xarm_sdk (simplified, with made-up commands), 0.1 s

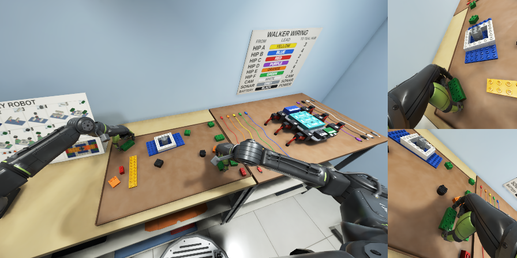R 420 -172 29, 0 1 -100, 99 16 0, 45, tips 15 6 124, 15 89 126, 6 44 74, -10 40 66, -22 39 59. L 585 288 28, 0 0 -100, -77 64 0, 46, tips 15 -5 125, 15 -88 126, 6 -44 74, -10 -40 66, -21 -39 60. Base. Camera 105 -9 547, 72 -9 -68, -12 -99 0
right.set_servo_cartesian([420.1, -171.5, 28.6, -180.0, -0.5, 99.0])
right.set_gripper_position(402)
right.move_thumb(14.9, 5.7, 124.2)
right.move_index(14.8, 88.7, 125.5)
right.move_middle(6.1, 43.6, 74.3)
right.move_ring(-9.8, 40.4, 65.8)
right.move_little(-21.5, 39.0, 59.4)
left.set_servo_cartesian([585.0, 287.8, 28.4, -180.0, -0.1, -129.7])
left.set_gripper_position(409)
left.move_thumb(15.3, -4.7, 124.5)
left.move_index(15.0, -88.2, 125.6)
left.move_middle(6.1, -43.7, 74.3)
left.move_ring(-9.8, -40.1, 66.3)
left.move_little(-21.4, -39.0, 60.0)
base.move(0.0, 0.0, 0.0)

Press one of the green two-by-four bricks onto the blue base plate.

right.set_servo_cartesian([419.9, -172.1, 24.6, -180.0, -0.5, 98.9])
right.set_gripper_position(352)
right.move_thumb(14.9, 10.7, 124.2)
right.move_index(14.8, 84.7, 125.5)
right.move_middle(6.1, 43.7, 74.4)
right.move_ring(-9.8, 40.5, 65.9)
right.move_little(-21.3, 39.2, 59.3)
left.set_servo_cartesian([584.8, 287.3, 25.2, -180.0, 0.0, -129.7])
left.set_gripper_position(367)
left.move_thumb(15.3, -8.8, 124.5)
left.move_index(15.0, -84.2, 125.6)
left.move_middle(6.2, -43.8, 74.9)
left.move_ring(-9.8, -40.1, 66.5)
left.move_little(-21.3, -39.0, 60.4)
